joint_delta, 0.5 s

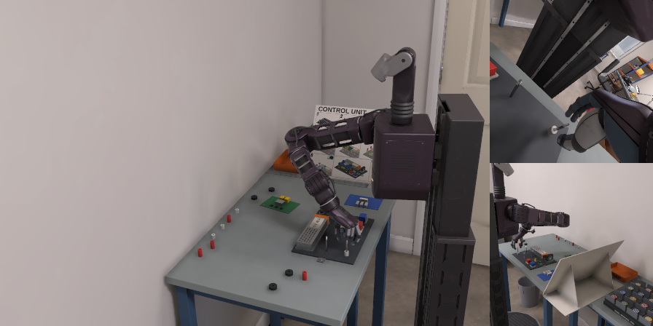R joints 76 15 -105 125 -82 59 117, 197 59 63, 2 8 -100, -96 28 0, 29, tips 13 19 105, 20 60 106, 6 60 105, -8 34 55, -18 33 50. Torso joints 653. Base. Camera 204 1527 992, 18 -89 -41, -98 -18 -5

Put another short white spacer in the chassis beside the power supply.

R540649579429556455585501t500500500i500500500m499501500r500500500l500500500 B500500500
